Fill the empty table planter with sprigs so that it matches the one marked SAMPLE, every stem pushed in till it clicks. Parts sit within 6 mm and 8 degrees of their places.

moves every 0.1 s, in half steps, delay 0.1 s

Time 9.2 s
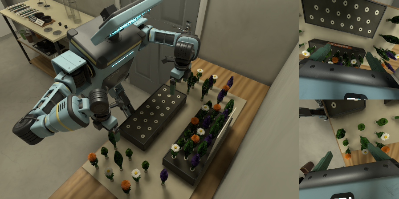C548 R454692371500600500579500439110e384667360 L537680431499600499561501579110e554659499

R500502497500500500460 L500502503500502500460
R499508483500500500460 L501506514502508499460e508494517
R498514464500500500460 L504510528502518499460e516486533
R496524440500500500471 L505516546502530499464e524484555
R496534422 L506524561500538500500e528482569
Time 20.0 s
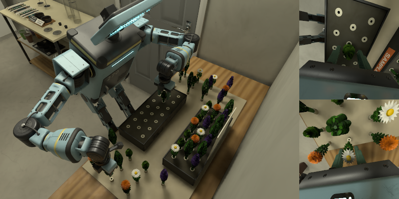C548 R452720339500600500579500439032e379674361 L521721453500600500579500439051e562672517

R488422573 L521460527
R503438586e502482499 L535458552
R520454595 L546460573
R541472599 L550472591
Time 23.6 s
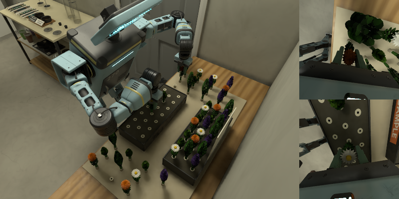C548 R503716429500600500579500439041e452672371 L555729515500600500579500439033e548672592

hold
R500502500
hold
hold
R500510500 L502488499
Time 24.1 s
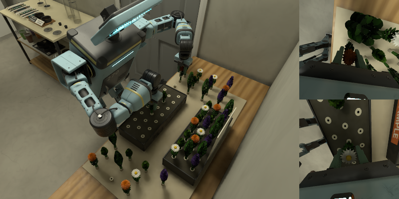C548 R503717429500600500579500439041e452673371 L555729515500600500579500439033e548672592

R500520500 L502474499
R500524500 L502458499
R500520500 L499448498
R500514500 L493446488
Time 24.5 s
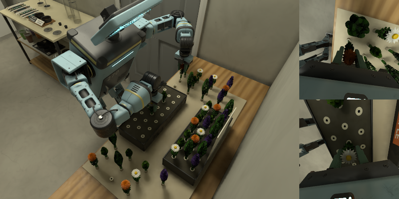C548 R503720429500600500579500439041e452675371 L555722515500600500579500439033e548671592

R499512498500500500510e500498500 L486452473e521486471
R500510497 L477456447
R500506497 L467460424
R502492499 L459468413
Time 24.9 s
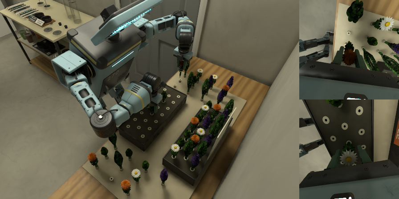C548 R503722429500600500579500439051e452675371 L551712507500600500579500439033e552668585

R500488500 L455476409
R498486501 L454484407e539490387
R500482500 L454488407e530488388
R496466495 L454490407e521486386
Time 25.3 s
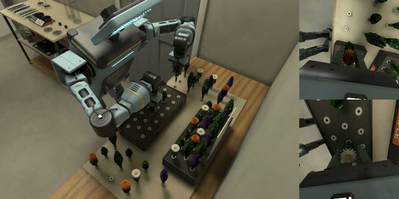C548 R503719429501600500579500439051e452673371 L541707487500600500579500439033e563666563

R491448489 L454492411500500500500e513488392
R485440474 L461498424
R483444455 L468506436
R485458428e445458471 L479512456
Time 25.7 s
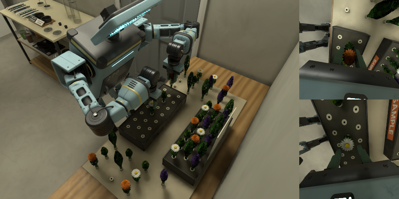C548 R500708425501600500579499439051e450668370 L532706470500600501579500439033e566664540

R488476409501500502509e436468469 L489514476
R494496396e435488472 L495510491
R495514392e440510475 L499506498
R500528392 L501500502500500500497
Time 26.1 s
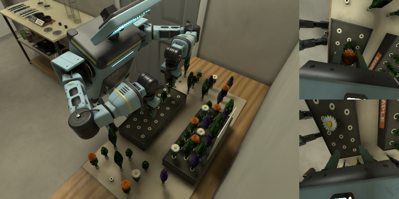C548 R498705405500600501579500439060e437663363 L530708465500600500579500439037e565665532

R502542395
R508544398
R510544399 L500500500500500500497
R509542397
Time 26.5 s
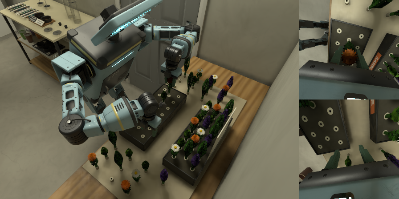C548 R499713382500600501579501439060e427668360 L530708465500600500579500439040e565665532

R506542397
R498544398
R486548407
R477550424
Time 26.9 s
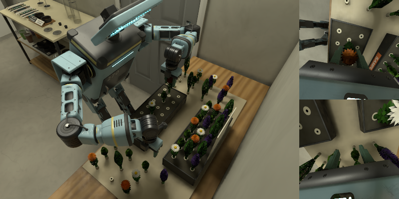C548 R499722360500600501579501439060e423672359 L530708465500600500579500439040e565665532

R472552444 L500500500500500500506
R480542467
R489532486
R498516497
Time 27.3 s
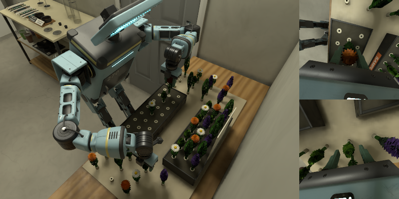C548 R495732350500600501579500439060e418676358 L530708465500600500579500439041e565665532

hold
hold
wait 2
R501500502500500500471 L500508500500500500507
R502500503 L500516500
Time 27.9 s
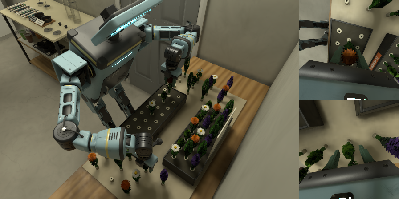C548 R494733350500600500579500439060e418677358 L530708465500600500579500439041e565665532

L500522500
L499522498
L499516498
L500510500
